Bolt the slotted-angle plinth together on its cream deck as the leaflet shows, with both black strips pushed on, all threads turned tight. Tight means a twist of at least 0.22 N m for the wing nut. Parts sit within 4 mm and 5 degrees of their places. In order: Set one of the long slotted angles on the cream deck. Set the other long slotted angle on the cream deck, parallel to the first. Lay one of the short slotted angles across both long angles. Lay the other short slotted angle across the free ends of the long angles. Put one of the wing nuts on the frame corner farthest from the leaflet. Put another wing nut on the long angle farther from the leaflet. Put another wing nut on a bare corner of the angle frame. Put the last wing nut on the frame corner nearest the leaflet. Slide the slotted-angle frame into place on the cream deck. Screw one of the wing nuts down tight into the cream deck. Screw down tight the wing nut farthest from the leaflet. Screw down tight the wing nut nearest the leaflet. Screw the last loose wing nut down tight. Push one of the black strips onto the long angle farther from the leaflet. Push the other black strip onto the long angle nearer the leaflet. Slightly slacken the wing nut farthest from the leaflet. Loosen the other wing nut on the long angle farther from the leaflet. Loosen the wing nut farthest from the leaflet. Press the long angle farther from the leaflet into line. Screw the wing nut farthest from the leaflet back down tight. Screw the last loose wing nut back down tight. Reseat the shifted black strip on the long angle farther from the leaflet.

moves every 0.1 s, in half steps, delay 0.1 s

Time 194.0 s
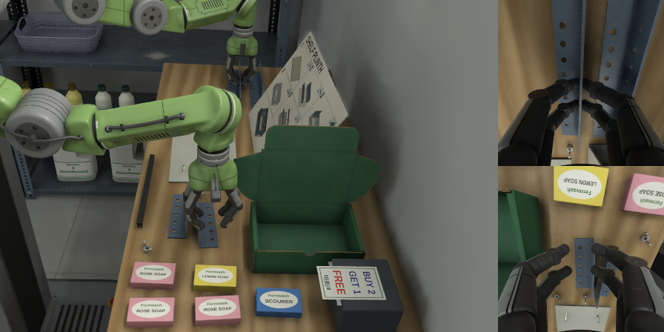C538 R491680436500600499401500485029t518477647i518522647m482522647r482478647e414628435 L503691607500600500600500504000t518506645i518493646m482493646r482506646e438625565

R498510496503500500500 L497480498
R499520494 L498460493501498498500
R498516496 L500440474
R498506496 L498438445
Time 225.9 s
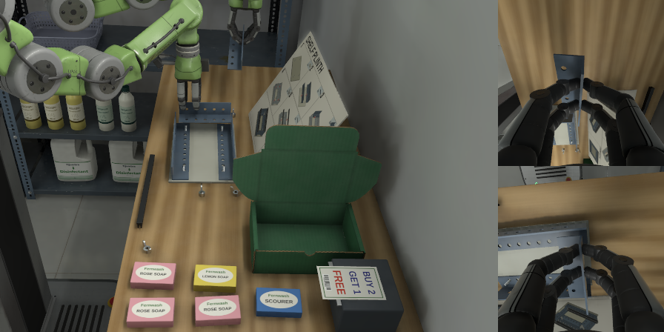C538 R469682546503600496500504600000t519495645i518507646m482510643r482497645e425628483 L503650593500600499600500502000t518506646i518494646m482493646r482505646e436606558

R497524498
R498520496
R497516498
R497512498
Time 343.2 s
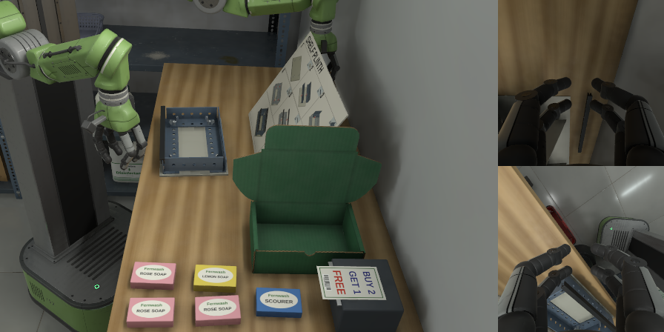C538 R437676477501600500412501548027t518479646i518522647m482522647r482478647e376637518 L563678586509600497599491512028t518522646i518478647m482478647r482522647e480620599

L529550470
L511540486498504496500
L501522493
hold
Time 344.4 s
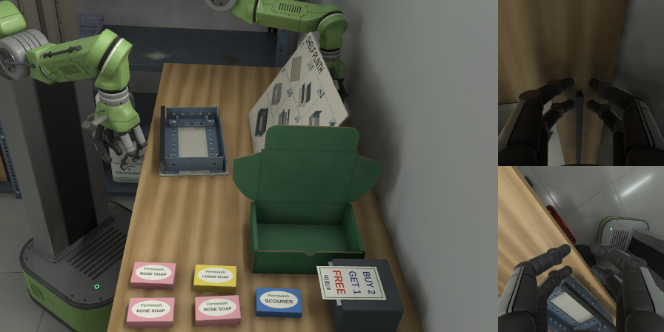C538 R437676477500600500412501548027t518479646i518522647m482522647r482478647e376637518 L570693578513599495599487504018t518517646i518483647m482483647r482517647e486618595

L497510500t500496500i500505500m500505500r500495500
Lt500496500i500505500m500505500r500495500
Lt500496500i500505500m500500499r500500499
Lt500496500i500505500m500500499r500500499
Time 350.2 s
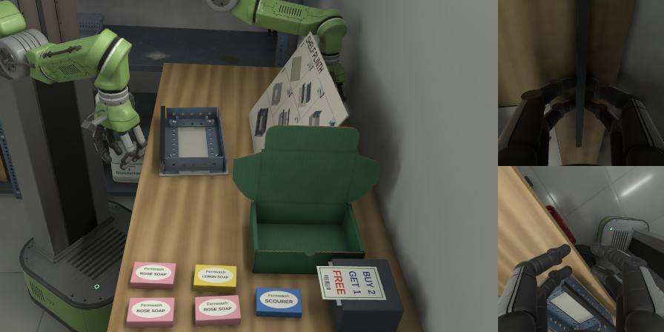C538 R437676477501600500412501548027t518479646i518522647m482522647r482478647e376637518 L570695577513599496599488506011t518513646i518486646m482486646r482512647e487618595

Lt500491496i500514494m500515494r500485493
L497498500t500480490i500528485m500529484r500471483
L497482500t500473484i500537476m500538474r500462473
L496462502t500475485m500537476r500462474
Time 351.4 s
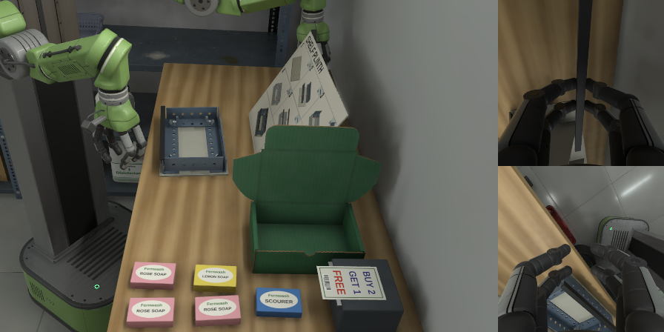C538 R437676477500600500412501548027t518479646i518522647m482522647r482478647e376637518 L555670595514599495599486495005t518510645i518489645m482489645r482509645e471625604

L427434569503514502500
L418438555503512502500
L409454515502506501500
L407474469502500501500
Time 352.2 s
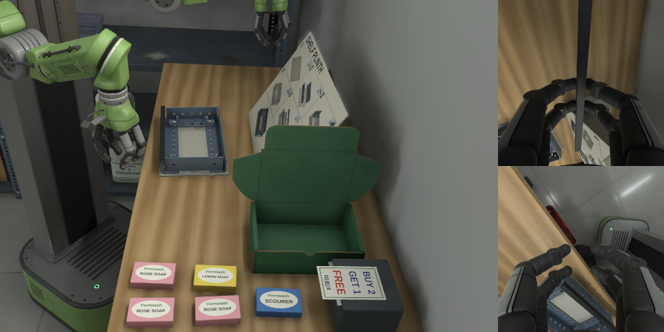C538 R437676477501600500412501548027t518479646i518522647m482522647r482478647e376637518 L524655598514599496598485489005t518510645i518489645m482489645r482509645e446626606

L452530393497488500500
L451528395497488500500
L448528395499488502500
L450526393497490500500
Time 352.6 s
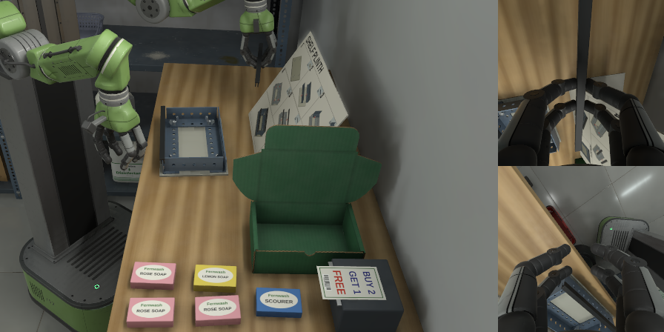C538 R437676476500600500412501548027t518479646i518522647m482522647r482478647e376637518 L514661575514599497599486498005t518510645i518489645m482489645r482509645e440632601

L452526393497490500500
L452528393497488500500
L452528393497488500500
L454528397497488500500
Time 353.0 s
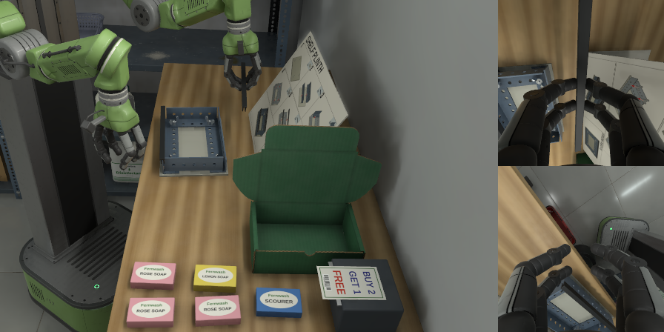C538 R437676476501600500412501548027t518479646i518522647m482522647r482478647e376637518 L504667552514599498599486507005t518510645i518489645m482489645r482509645e438637595

L460534412496490502500
L467542433496494502500
L480544461497496500500
L492538484
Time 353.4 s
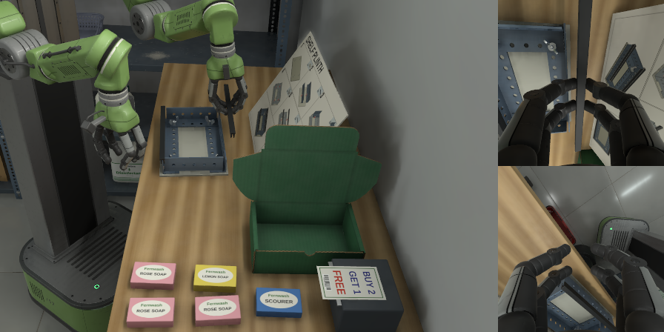C538 R437676476501600500412501548027t518479646i518522647m482522647r482478647e376637518 L495675533514599498598487514005t518510645i518489645m482489645r482509645e438640588

L500522497
hold
hold
Le497484508
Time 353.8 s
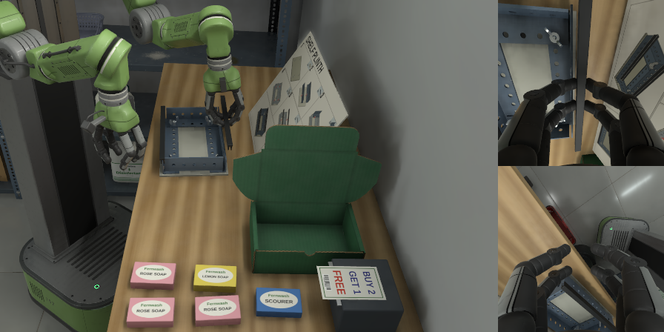C538 R437676476501600500412501548027t518479646i518522647m482522647r482478647e376637518 L494680531514599497598487515005t518510645i518489645m482489645r482509645e438642588

Le497484508
hold
hold
L494502495498500506500
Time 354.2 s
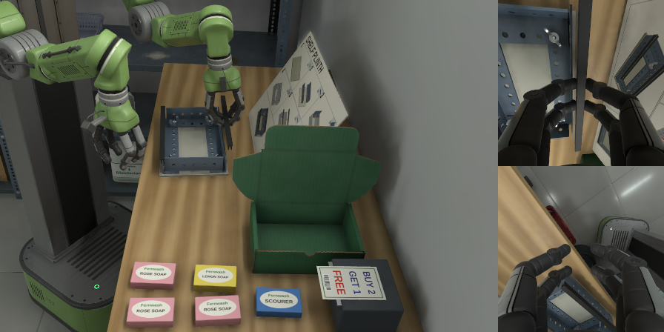C538 R437676476501600500412501548027t518479646i518522647m482522647r482478647e376637518 L494680531514599497598487515005t518510645i518489645m482489645r482509645e437641588

L490504490497500513500
L490506487498500516500
L492504488497500513500
L495500493499500507500
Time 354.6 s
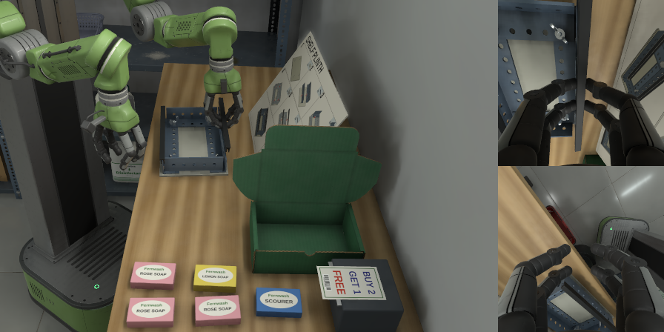C538 R437676476501600500412501548027t518479646i518522647m482522647r482478647e376637518 L493681529506600496599494515005t518510645i518489645m482489645r482509645e439640587

L496498499
Lt500475485i500535477r500465477
hold
hold
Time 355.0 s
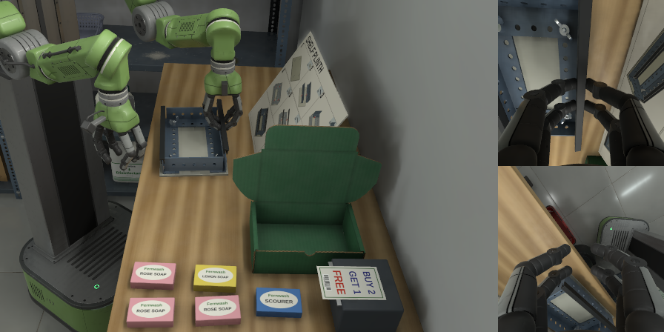C538 R437676476501600500412501548027t518479646i518522647m482522647r482478647e376637518 L492682528503600496599498515005t518510645i518489645m482489645r482509645e440639586

hold
L502500501
L500502503
hold
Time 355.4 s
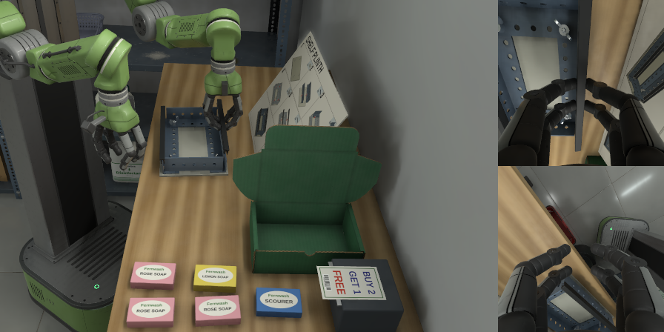C538 R437676476501600500412501548027t518479646i518522647m482522647r482478647e376637518 L492682528503600496599498515005t518510645i518489645m482489645r482509645e440639586

hold
hold
L499500502499500494500
L497502500500500487500
L496504499501500483500
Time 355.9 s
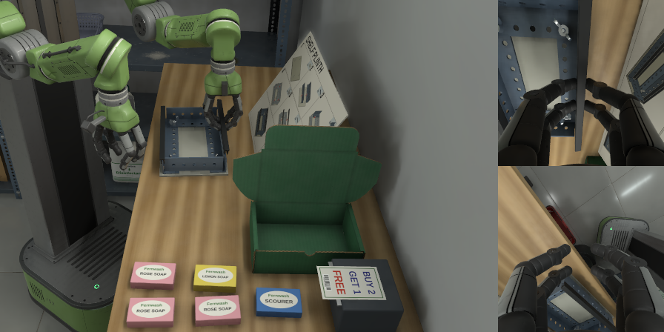C538 R437676476501600500412501548027t518479646i518522647m482522647r482478647e376637518 L492682528504600496599496515005t518510645i518489645m482489645r482509645e440640586

L494506501502498481500
L496506502502498481500
L497502500501500486500
L497500500501500493500
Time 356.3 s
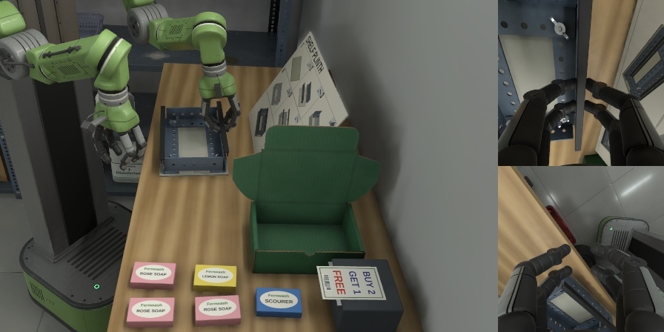C538 R437676476501600500412501548027t518479646i518522647m482522647r482478647e376637518 L492683528517598497597483516005t518510645i518489645m482489645r482509645e435642588

hold
hold
L499502502
L499506502
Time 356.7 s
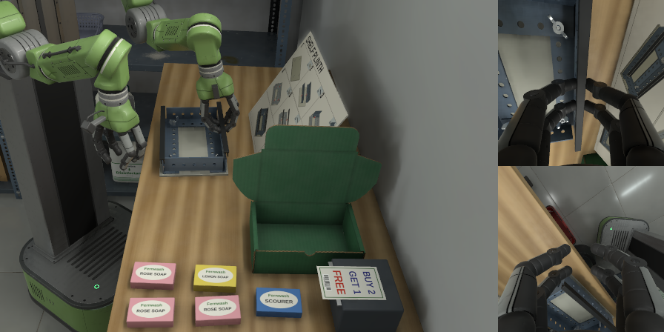C538 R437676476501600500412501548027t518479646i518522647m482522647r482478647e376637518 L492683528520598497597480516005t518510645i518489645m482489645r482509645e434643589

L499508502
L499508502
L498510503
L498510503i500533479m500533480r500465478
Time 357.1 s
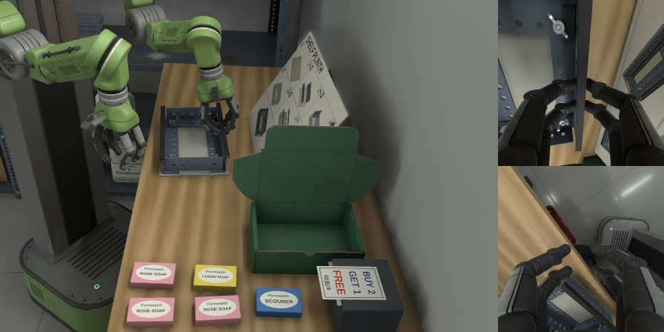C538 R437676476501600500412501548027t518479646i518522647m482522647r482478647e376637518 L492685528520598497597480516002t518509644i518491643m482490644r482509645e434643589

L500514503
L500516503
L500518503498498499500i500532481
L500522503
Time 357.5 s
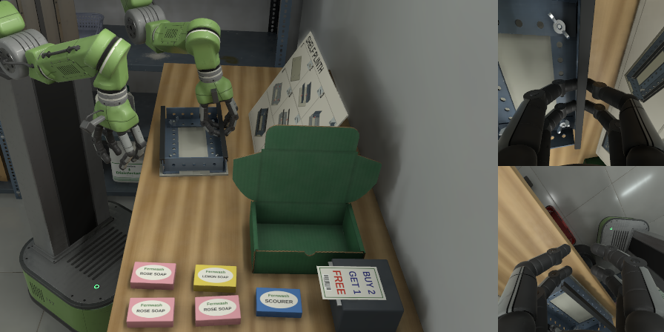C538 R437676476501600500412501548027t518479646i518522647m482522647r482478647e376637518 L492686528521598498597480516002t518509644i518491643m482490645r482509646e434644589

hold
hold
L501510506t500482490i500525487m500527485r500472482
L501506506t500493497i500509497m500510496r500489495
L502504504t500501500i500500501m500499500r500500501
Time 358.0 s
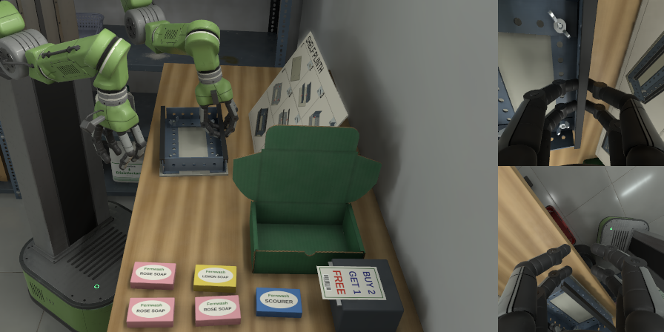C538 R437676476501600500412501548027t518479646i518522647m482522647r482478647e376637518 L492687528521598498597480517002t518510645i518492642m482490644r482509646e434644589

L502500504i500499500r500501500
L502496504t500501500i500499500m500499500
L499488504t500502500i500499500m500499500r500501499
L499478504500500503500t500503500i500498500m500497500r500503499
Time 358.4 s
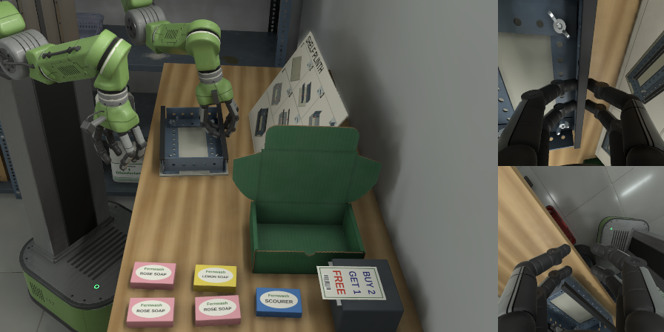C538 R437676476501600500412501548027t518479646i518522647m482522647r482478647e376637518 L492687528521598497597480517007t518512645i518489643m482487645r482511647e434644589

L499470507501500506500r500503499
L497470513501500508500
L497476520501500508500i500500499
L497486513t500501500i500499500m500499500r500503500
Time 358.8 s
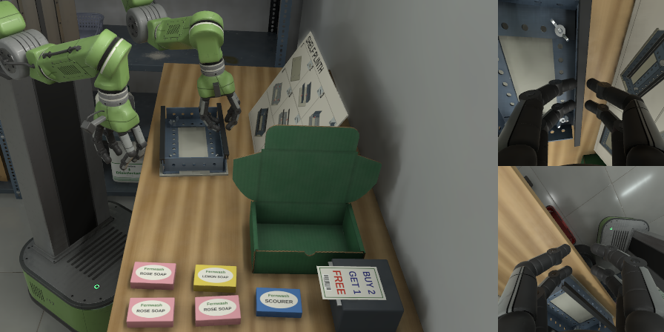C538 R437676476501600500412501548027t518479646i518522647m482522647r482478647e376637518 L492682529517598498597483517012t518515645i518487644m482485645r482514646e435642589

L498494506500500503500t500503501i500497502m500498501r500504501
Lt500503501i500496503m500497501r500504501
Lt500503501i500496502m500497501
L499500504t500499501i500499502m500501501r500498501
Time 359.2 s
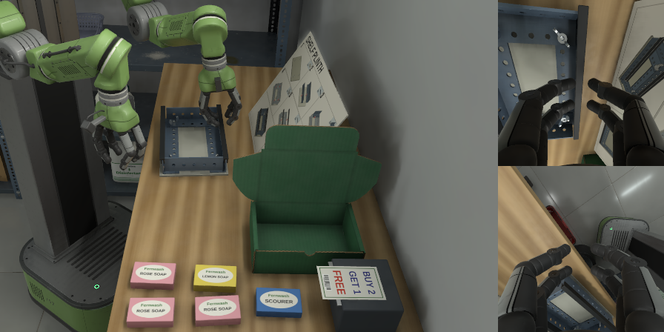C538 R437676476501600500412501548027t518479646i518522647m482522647r482478647e376637518 L492680531514599498598486516017t518517646i518484645m482483646r482518646e436641589

L496500517500500503500t500497501i500503501m500503501r500495500
L494498533501500506500t500496501m500504501
L493498551501500508500t500495500i500505500m500505500r500494500
L491498559501500511500t500494500i500505500m500506500r500495500
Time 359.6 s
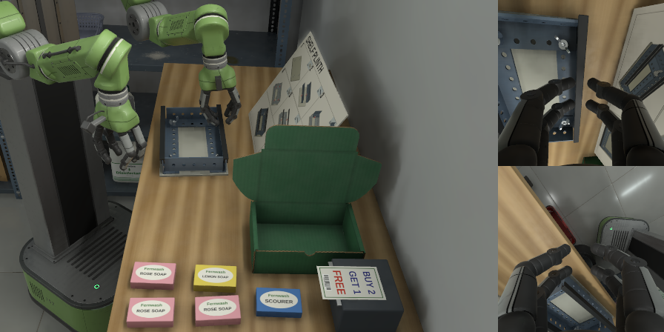C538 R437676476501600500412501548027t518479646i518522647m482522647r482478647e376637518 L491680534512599498598488516015t518515647i518485647m482484647r482515647e435641591

L491500562503500512500t500494500i500505500m500506500r500495500
L493500561503500512500t500494500i500505500m500506500r500494500
L493500551501500511500t500494500i500505500m500506500r500495500
L493500538501500508500i500505500m500505500r500495500
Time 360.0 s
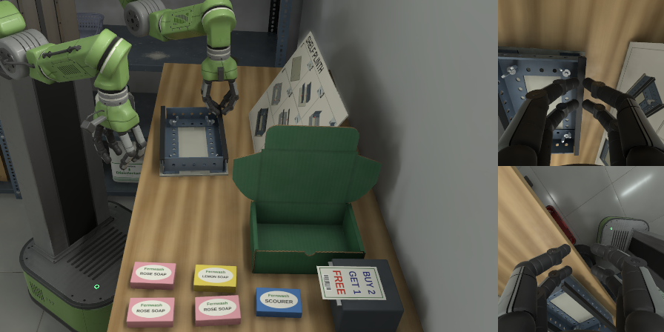C538 R437676476501600500412501548027t518479646i518522647m482522647r482478647e376637518 L489680547504600499599496516002t518508647i518490647m482491647r482509647e433641597

L495506522t500496498i500506497m500507497r500494497
L498512509t500487494i500518491m500519491r500482491
L499516502t500492496i500510495m500511495r500489495
L500516500t500495498i500506498m500506497r500494498
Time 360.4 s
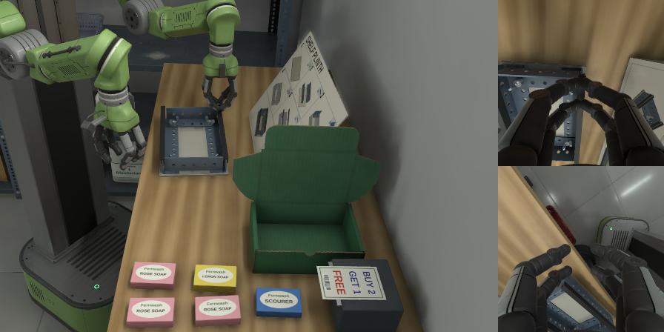C538 R437676476501600500412501548027t518479646i518522647m482522647r482478647e376637518 L489682552500600500599500516000t518505647i518493646m482494647r482506647e431640599

L499516502t500497499i500506498
L496522502t500494498i500510496m500510496r500490496
L496526502t500493497i500513495m500512495r500488495
L496530502t500492497i500514494m500513495r500487494
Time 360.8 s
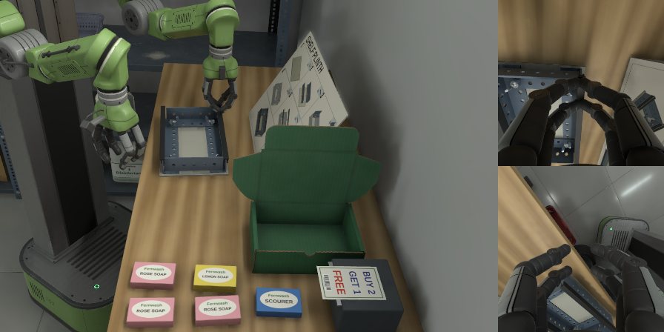C538 R437676477501600500412501548027t518479646i518522647m482522647r482478647e376637518 L489683552501600499599499516000t519504646i518492647m482494646r482506647e431641599

Lt500491496i500515493m500514494r500486493
Li500517493m500515494r500485493
Lt500490495i500518492m500517492r500483492
Lt499489495i500519491m500518492r500482491
L498526503
L498512503t500497497i500510494m500509495r500491495
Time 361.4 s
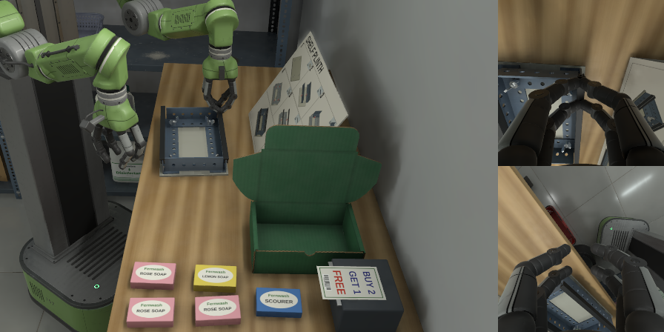C538 R437676477501600500412501548027t518479646i518522647m482522647r482478647e376637518 L489683551502600500599498516000t519503646i518492647m482495646r482505646e431641599

L498498503t500513501i500493499m500491500r500509500
L498486503t500519501i500481500m500479501r500521500
L499472502t500521501i500479501m500478501r500521501
L496462502t500514500i500485501
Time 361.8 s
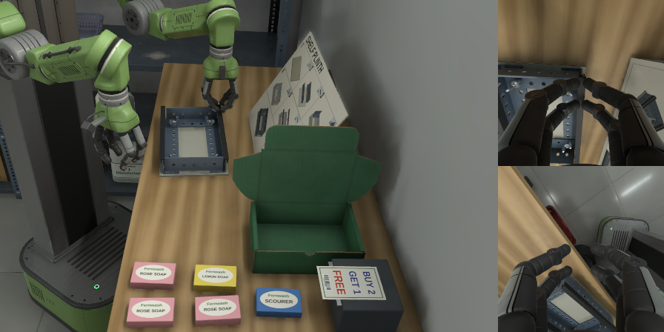C538 R437676476500600500412500548027t518479646i518522647m482522647r482478647e376637518 L489682552500600500599500516011t519514646i518487646m482488646r482512646e431641599

L496456505
L505448507
L517444508
L522450507
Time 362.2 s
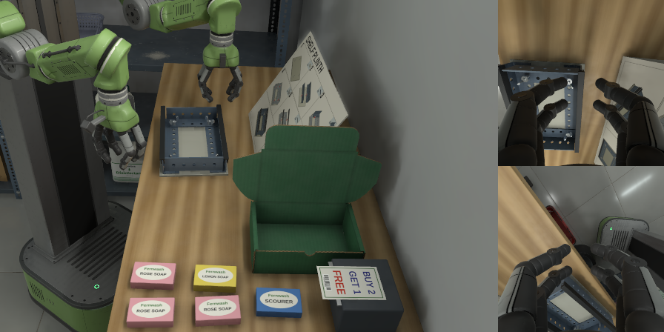C538 R437676477501600500412501548027t518479646i518522647m482522647r482478647e376637518 L489673552500600500599500516039t519528646i518473647m482472647r482527647e432636598

L519464508
L508480506
hold
hold
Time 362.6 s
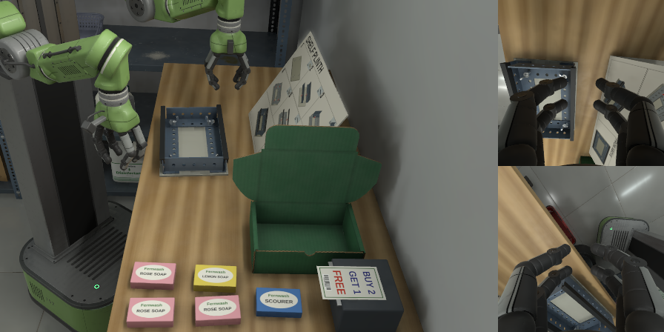C538 R437676476500600500412501548027t518479646i518522647m482522647r482478647e376637518 L493665553500600500599500516039t519528646i518472647m482472647r482527647e435630597

L499500502
R500498503500498500500t500502500i500497500m500496500r500503500
R510496513500490500500t500505500i500495500m500494500r500505500
R523494526500478500500i500495500r500505500e506486502 Le501502498
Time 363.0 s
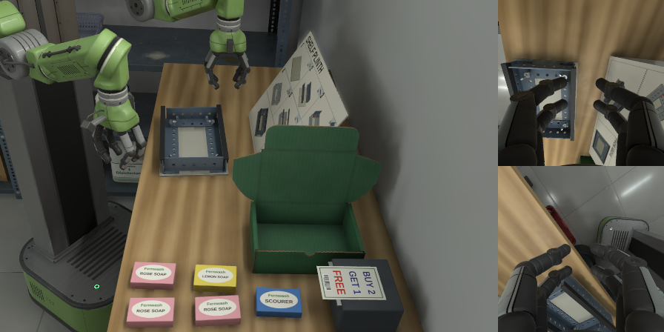C538 R437676477501600500412501548026t518479646i518521647m482522647r482479647e376636518 L493665554500600500599500516039t519528646i518472647m482472647r482527647e435630597

R538490543500464500500t500505500i500495500m500494500r500505500
R550486556500454500500t500505500i500495500m500494500r500505500
R560482566500446500500i500495500m500494500r500505500
R563484568500444500500t500505500i500495500m500494500r500505500
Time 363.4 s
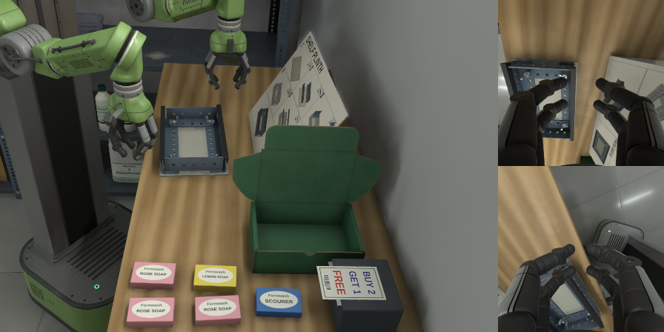C538 R445674484500600500403500526014t518485646i518515647m482515647r482485647e379633519 L493665553500600500599500516039t519528646i518472647m482472647r482527647e435630597

R552500557500452500500t500504500i500495500m500494500r500505500
R538516543501464498500t500505500i500495500m500494500r500505500
R520528523501480498500t500505500i500495500m500495499r500505500
R505528509501492498500t500505500i500495500r500505500
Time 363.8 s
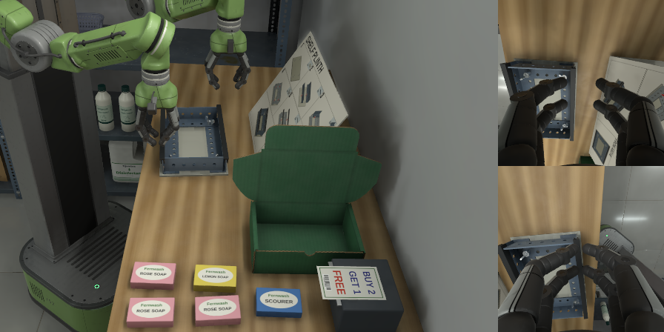C538 R455673495499600499400499494004t518490646i518510647m482509647r482490647e386632519 L493665554500600500599500516039t519528646i518472647m482472647r482527647e435630597

R499518502t500503499i500495498m500494498r500506498
Rt500512494i500481490m500481490r500519490
Rt500507497i500489495m500488495r500511495
Rt500503499i500494498m500494498r500506498
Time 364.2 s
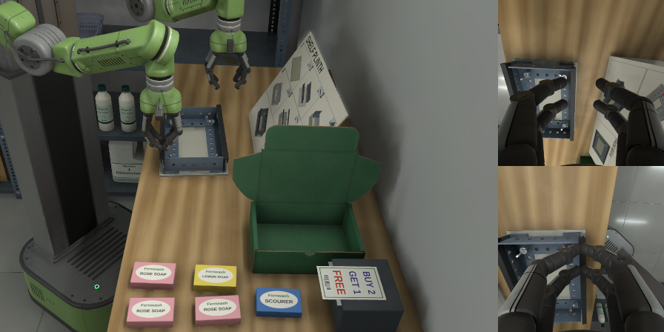C538 R458678497500600500401500487000t518494646i518506646m482505647r482494647e386634520 L493665554500600500599500516039t519528646i518472647m482472647r482527647e435630597

Rt500502499i500495498r500505498
Ri500495498
R497500500m500494497
R496500499r500505497
Rm500495497
hold
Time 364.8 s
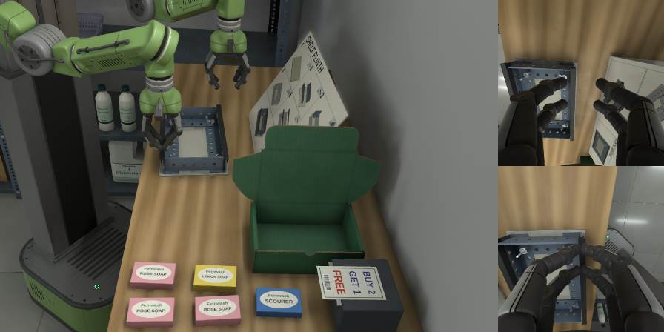C538 R457678497500600500401500488000t518494647i518506647m482505647r482493647e386634520 L493665554500600500599500516039t519528646i518472647m482472647r482527647e435630597

Rr500505498
Rt500502498
R497498500500506500500t500497500i500501500m500501500r500499500 L491504495t500496500i500505500m500505500r500496500
R498498499499520502500t500474505i500525505m500525505r500476505 L478514483500502500500e494506498
R498498496499538502500t500455503i500549503m500550503r500449502 L461528466t499500500i500501500m500501500r500498500e486510499
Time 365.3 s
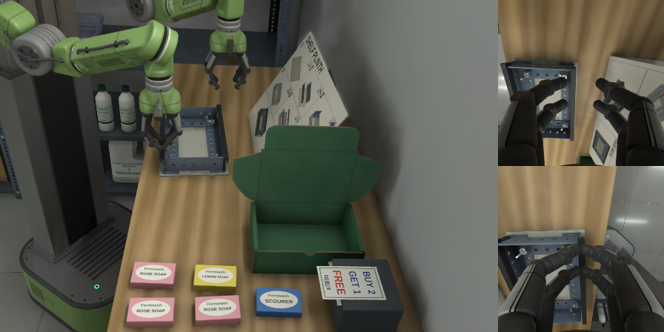C538 R457678497500600500401500489000t518492646i518506647m482506646r482493646e386634520 L493665553500600500599500516038t519527646i518473647m482473647r482527647e435630597

R497498495497554500500t500454501i500556499m500557499r500445499 L446540452500502500500t500494499i500509498m500509498r500490498e478508503
R495498493497568500500t500463495e503504500 L434550442500502500500t500498500i500501500m500501500r500499500e478516498
R498496493497574500500t500480496r500482496e505504497 L426554436500504500500t500496499i500507498m500507498r500494498e488510498
R496496492497576500500i500506498m500506498 L435564443t500501501i500497501m500498501r500503501
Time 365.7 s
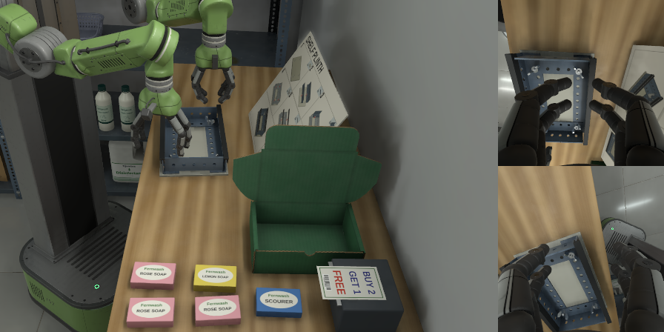C538 R457678496499600499403499526101t518442649i518560649m482560649r482440649e387635519 L482674544500600501599500515026t518522646i518480646m482479646r482520646e431632597

R498496493496576499500 L453574460
R497498495496578499500t501500500i500500499 L472574478497502500500
R499498494496576499500t500502500r500501500e505500497 L489560491
R498498493496576499500 L497544500m500499500
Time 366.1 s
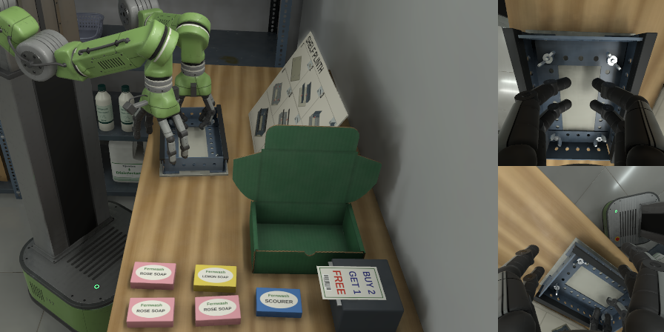C538 R457677494498600497432501574116t518433647i518565647m482566647r482434647e388637519 L472688535500600501599500513029t518523647i518478647m482478647r482522647e428638596

R495498493496576499500e504494498 L499528502
R497496495496578499500e504492498 L499522502
R498498493496578499500 L498524503r500501500
R499498492494576498500 L498528503
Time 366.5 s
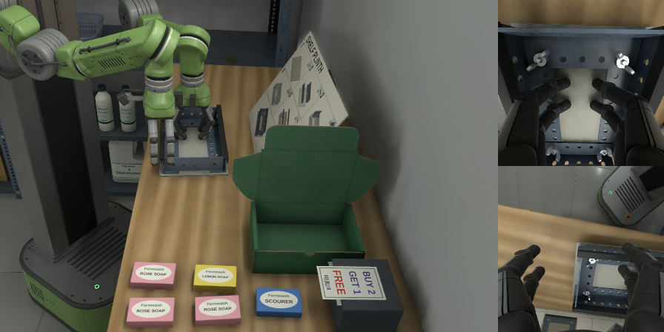C538 R456677493497600496475504597115t518435647i518565647m482566647r482435647e388636519 L472694534500600500599500512029t518523647i518477646m482477646r482522646e428640597

R500498490494576498500e501492498 Le500528500
R502500488495572496500e497484500 Lm500499501r500501501
R502500491497564498500e500492500
R502504494497550498500 Li500499502r500502501
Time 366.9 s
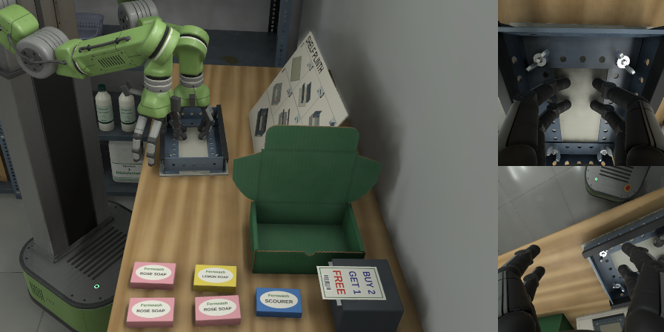C538 R455676491495600494537508593115t518435647i518566646m482566647r482435647e389635518 L472694534501600500599499512029t519523646i518477646m482478646r482522646e428642596

R502516494497534500500
R502516494497518500500
R502510497 Lt499501501m500498502
hold
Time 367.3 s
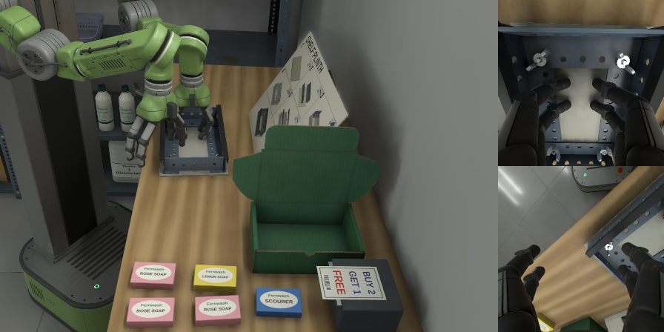C538 R455678490494600493560509579115t518435647i518566646m482566647r482435647e389637518 L472694534501600500599499513029t519523646i518478646m482478646r482522646e428643596

Li500498502r500503501
R502500497
Lm500497502
Li500497503r500503502
R507502495
hold
